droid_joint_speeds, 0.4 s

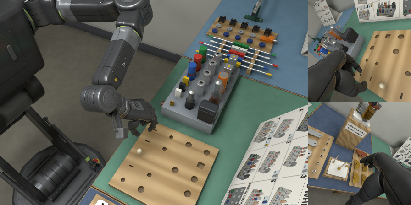R joints 110 75 -86 117 -105 85 -128, 443 -354 245, 0 0 -100, 98 -20 0, 96, tips 15 -12 123, 21 106 124, 4 106 125, -13 107 122, -28 104 102. L joints 102 21 -107 100 71 -103 133, 482 126 94, -2 3 -100, -55 -84 -1, 14, tips 15 -26 124, 15 -67 125, 7 -44 74, -10 -40 66, -22 -39 60. Torso joints 309. Base. Camera 773 -259 807, -35 54 -77, 84 54 -1

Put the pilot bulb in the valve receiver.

[0.00, 0.00, 0.00, 0.00, 0.00, 0.00, 0.00, 0.00, 0.000, 0.000, 0.000, 0.000, 0.000, 0.000, 0.000, 0.000, 0.000, 0.000, 0.000, 0.000, 0.000, 0.000, 0.000, -0.08, -0.24, -0.12, -0.19, 0.03, 0.11, 0.19, 0.85, 0.000, 0.000, 0.000, 0.000, 0.000, 0.000, 0.000, 0.000, 0.000, 0.000, 0.000, 0.000, 0.000, 0.000, 0.000, 0.000, 0.000, 0.000, 0.000]
